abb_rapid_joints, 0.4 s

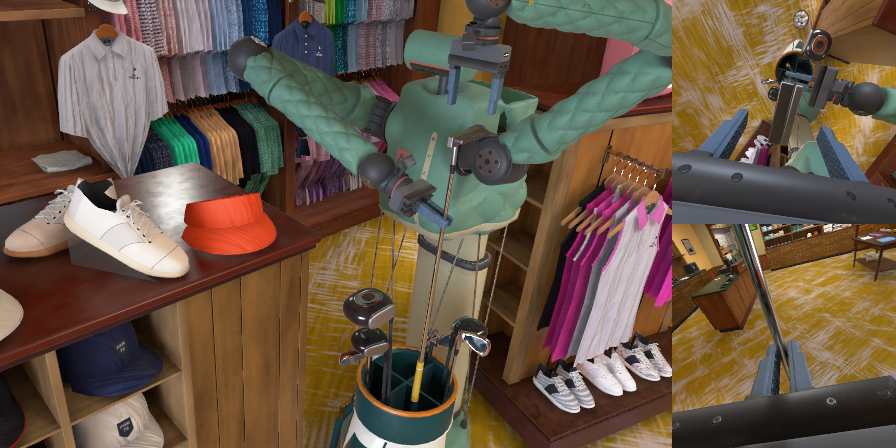R joints 117 8 -107 116 -36 -7 -33, 499 387 1418, -10 95 -29, 99 10 0, 11. L joints 10 134 21 113 142 -97 37, 481 396 1685, 0 0 -100, 10 -99 0, 82. Torso joints 877. Camera 1481 1074 1996, -61 -65 -46, -74 67 5
T_ROB_R: MoveAbsJ [117.0,7.8,-107.5,116.0,-36.1,-7.4,-33.2], vmax, fine, tool0;
T_ROB_R: g_MoveTo 11.2;
T_ROB_L: MoveAbsJ [10.3,133.9,20.9,113.3,142.3,-96.6,36.8], vmax, fine, tool0;
T_ROB_L: g_MoveTo 82.0;
Set_torso [876.9];

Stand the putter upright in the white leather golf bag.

T_ROB_R: MoveAbsJ [116.6,7.9,-107.3,116.0,-36.2,-7.6,-33.2], vmax, fine, tool0;
T_ROB_R: g_MoveTo 0.0;
T_ROB_L: MoveAbsJ [9.2,132.2,23.5,113.8,141.9,-97.6,39.1], vmax, fine, tool0;
Set_torso [877.9];
